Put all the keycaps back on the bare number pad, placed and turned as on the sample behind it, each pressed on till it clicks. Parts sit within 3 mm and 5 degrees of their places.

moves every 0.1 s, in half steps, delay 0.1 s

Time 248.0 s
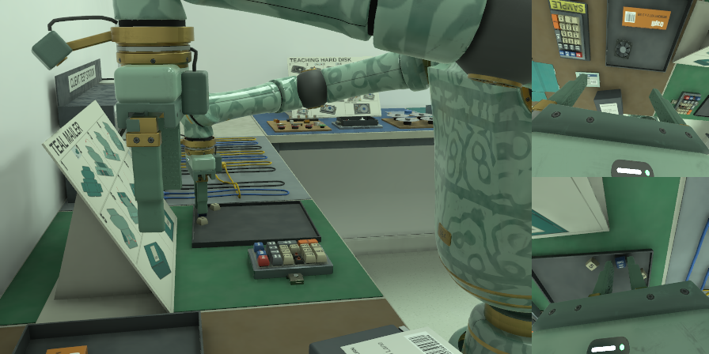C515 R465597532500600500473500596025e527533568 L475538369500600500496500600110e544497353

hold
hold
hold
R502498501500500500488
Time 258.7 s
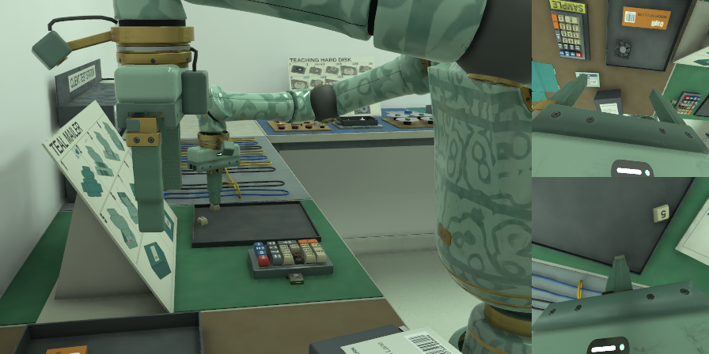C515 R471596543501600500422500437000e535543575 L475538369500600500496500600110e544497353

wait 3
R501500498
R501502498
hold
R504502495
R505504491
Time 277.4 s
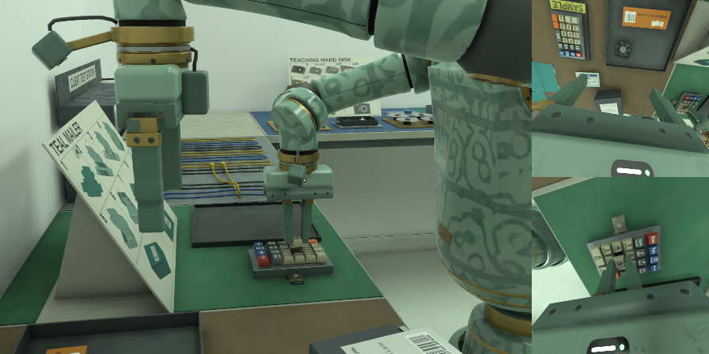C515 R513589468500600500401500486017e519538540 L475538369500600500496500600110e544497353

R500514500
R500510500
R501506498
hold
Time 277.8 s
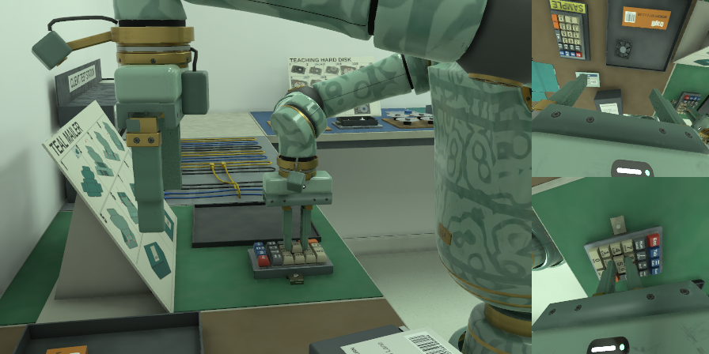C515 R512591468500600500401500486017e519540540 L475538369500600500496500600110e544497353

hold
R500500500
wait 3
R502500501500500500510
R502500501500500500503
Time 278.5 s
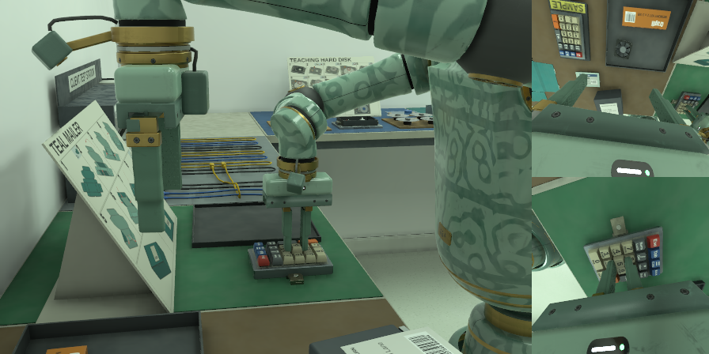C515 R512592468500600500401500486017e519540540 L475538369500600500496500600110e544497353

R501496498
R502492494
R502492491
hold
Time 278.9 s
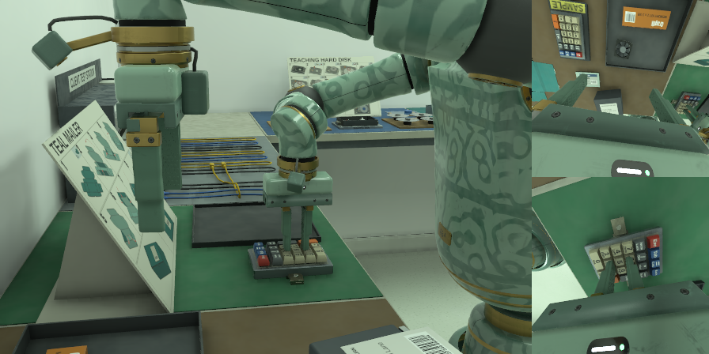C515 R513591468500600500401500486020e519540539 L475538369500600500496500600110e544497353

hold
R502498501
hold
R502498501500500500479
hold
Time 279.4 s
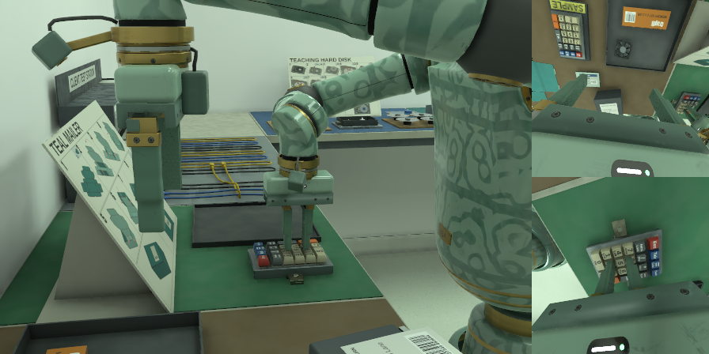C515 R513591467500600500401500486020e519539539 L475538369500600500496500600110e544497353

hold
hold
R501506498
R501516498
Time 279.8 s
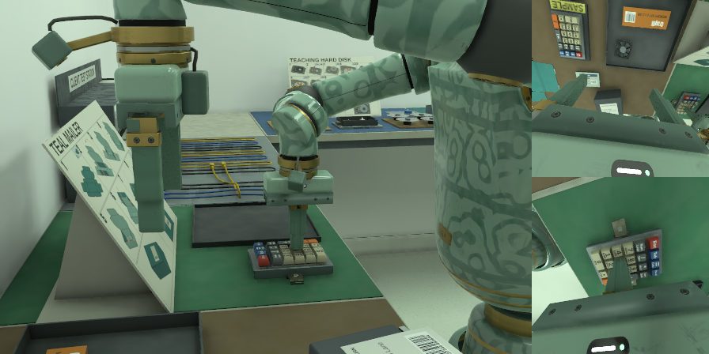C515 R513591467500600500401500486000e519539539 L475538369500600500496500600110e544497353

R500522500
R500522500
R500522500
hold
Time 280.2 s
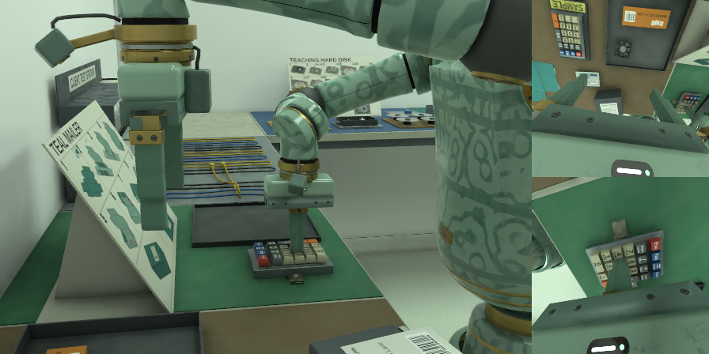C515 R513592467500600500401500486000e519540539 L475538369500600500496500600110e544497353

R502516501
R502506501
R502494501
R500480500e499494502
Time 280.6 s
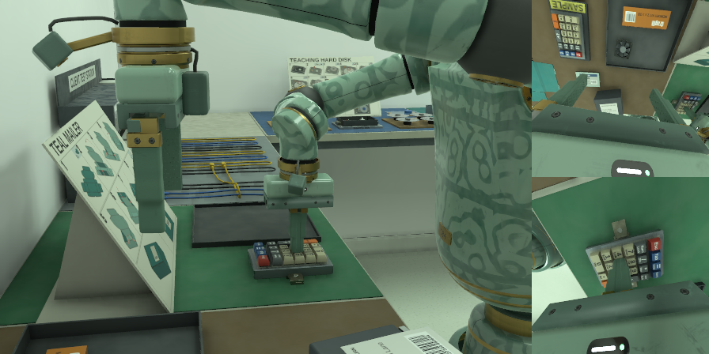C515 R513592467500600500401501486000e519540539 L475539369500600500496500600110e544497353

R500474500
hold
hold
hold
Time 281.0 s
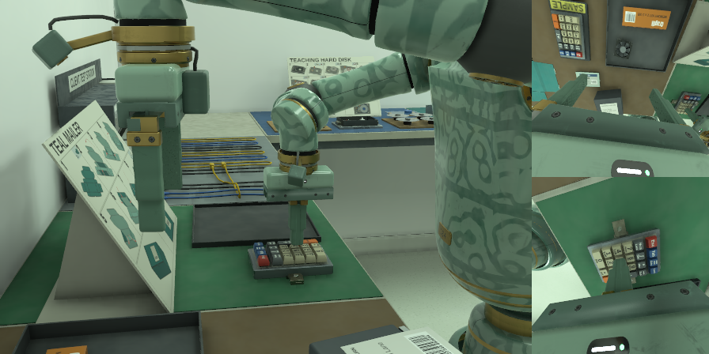C515 R513589467500600500401500486000e519538539 L475538369500600500496500600110e544497353

R502478501500500500540
R502452504499500502540
R498424509499500502540
R495408514500500500540
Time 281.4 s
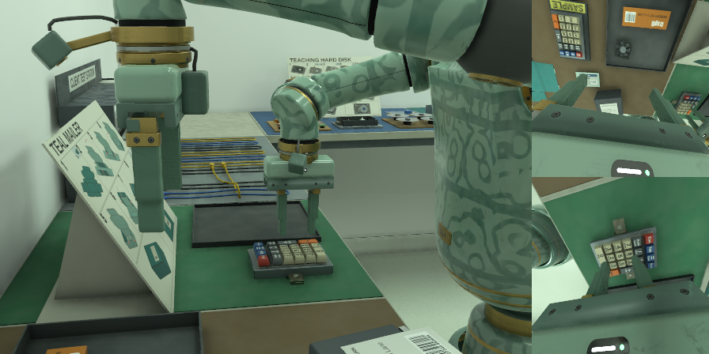C515 R513584467500600500401500486039e518535539 L475538369500600500496500600110e544497353

R492410525501500498531
R488426532
R485456535e502474528
R488484529
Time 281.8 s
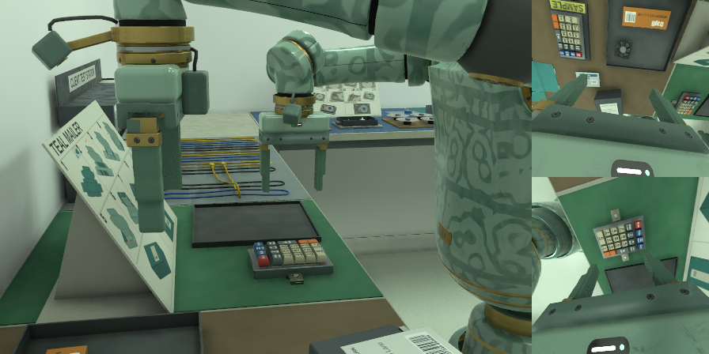C515 R510565473500600500401500486080e516520544 L475538369500600500496500600110e544497353

R491502519
R495504512
R499504504
R502502501
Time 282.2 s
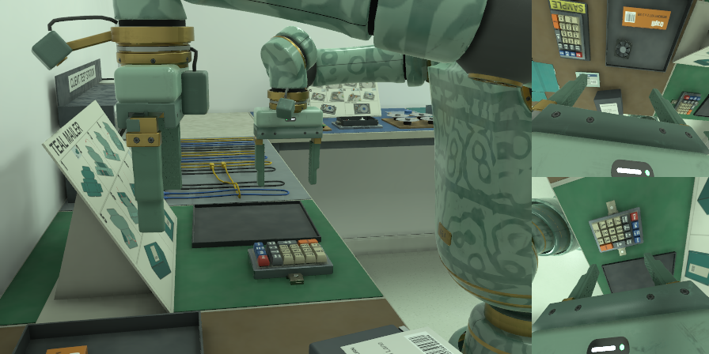C515 R508565477500600500401500486080e516520548 L475538369500600500496500600110e544497353

hold
hold
R500500500
hold
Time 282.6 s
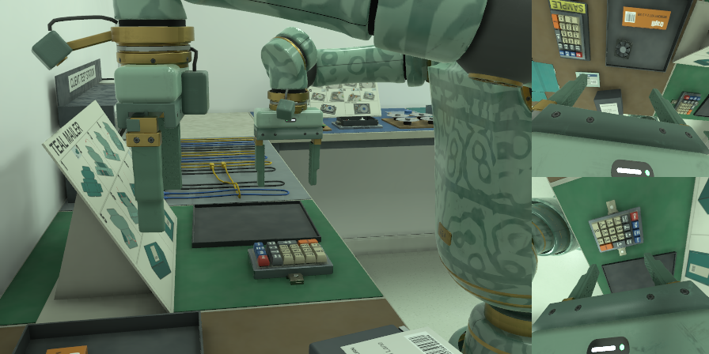C515 R509565477500600500401500486080e516520548 L475538369500600500496500600110e544497353

hold
hold
hold
hold
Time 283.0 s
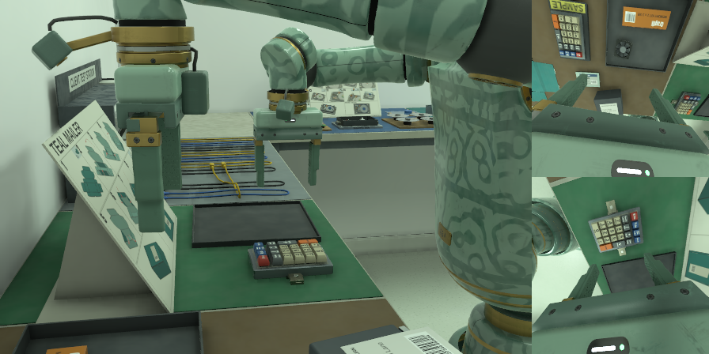C515 R508565477500600500401500486080e516520548 L475538369500600500496500600110e544497353

done
